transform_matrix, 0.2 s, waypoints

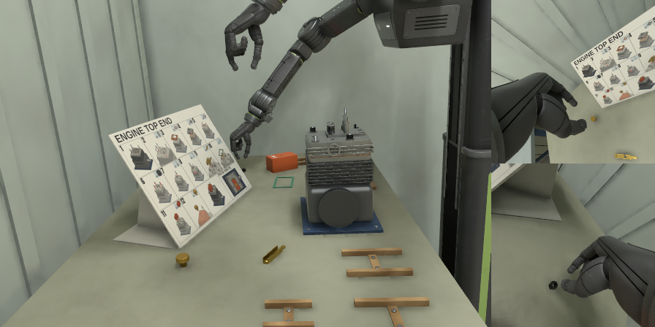R 550 -272 799, 0 1 -100, 94 34 0, 5, tips 13 27 104, 13 52 105, 5 37 62, -8 34 55, -18 33 50. L 454 269 1136, 0 0 -100, -100 0 0, 14, tips 12 -21 104, 13 -59 106, 5 -37 62, -8 -33 55, -18 -33 50. Base. Camera 352 1165 1184, 12 -95 -27, -99 -11 -8
right matrix: -0.339 0.941 -0.002 0.550 0.941 0.339 0.009 -0.272 0.009 0.001 -1.000 0.799; gripper: 0.005; thumb: 0.013 0.027 0.104; index: 0.013 0.052 0.105; middle: 0.005 0.037 0.062; ring: -0.008 0.034 0.055; little: -0.018 0.033 0.050
left matrix: 0.002 -1.000 0.003 0.454 -1.000 -0.002 0.003 0.269 -0.003 -0.003 -1.000 1.136; gripper: 0.014; thumb: 0.012 -0.021 0.104; index: 0.013 -0.059 0.106; middle: 0.005 -0.037 0.062; ring: -0.008 -0.033 0.055; little: -0.018 -0.033 0.050
base: 0.000 0.000 0.000

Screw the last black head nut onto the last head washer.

right matrix: -0.332 0.943 0.004 0.553 0.943 0.332 0.007 -0.274 0.005 0.006 -1.000 0.792; thumb: 0.012 0.027 0.104; little: -0.018 0.033 0.049
left matrix: 0.002 -1.000 0.003 0.453 -1.000 -0.002 0.003 0.269 -0.003 -0.003 -1.000 1.136; index: 0.012 -0.059 0.105; middle: 0.005 -0.037 0.063; little: -0.018 -0.033 0.049
